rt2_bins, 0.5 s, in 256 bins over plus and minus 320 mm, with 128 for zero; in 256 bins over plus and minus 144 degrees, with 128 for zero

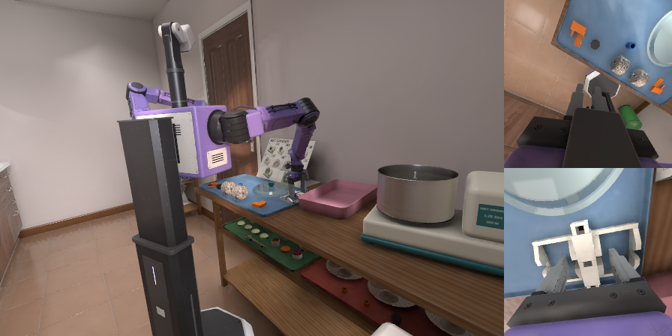R 544 -259 29, 0 0 -100, 93 -36 0, 75. L 451 275 295, 1 0 -100, -1 -100 0, 20. Base. Camera -638 -767 463, 81 54 -22, 54 -84 -7

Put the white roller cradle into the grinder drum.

0 128 128 128 128 128 128 51 128 128 128 128 128 128 202 128 128 128
